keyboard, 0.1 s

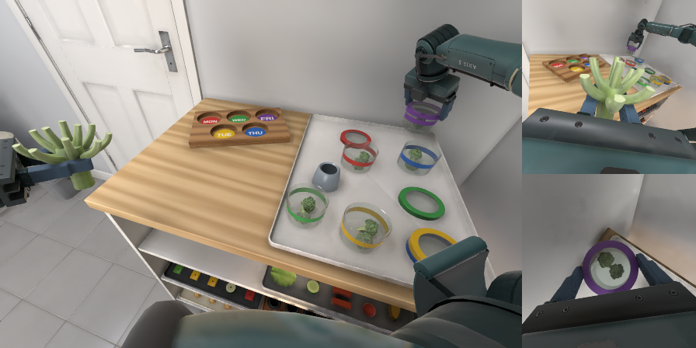R 481 304 606, 46 85 27, 50 1 -87, 94. L -300 235 290, 78 20 59, 60 1 -80, 33. Base. Head -21 43. Camera 1263, 0 68 73, 100 0 0

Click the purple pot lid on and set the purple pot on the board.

R> a1 r2 x12 L> x13
